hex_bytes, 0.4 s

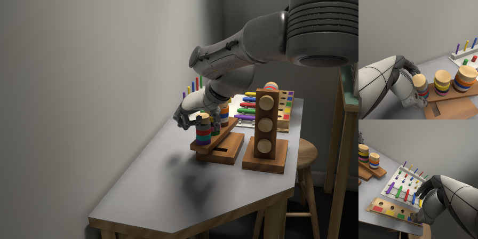R 351 351 1202, 0 100 0, -87 0 49, 49, tips 13 18 134, 25 83 135, 6 83 135, -11 43 71. L 37 453 936, 12 93 36, 95 0 -31, 71, tips 11 -7 134, 25 -95 136, 7 -95 136, -11 -43 71. Base. Camera 558, -2 42 91, 100 5 0

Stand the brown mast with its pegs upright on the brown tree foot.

8008008008008008008818008008008008008008008008008008008006FE7F98AD7488539AF4FA800800800800800800800800800800800800800800800
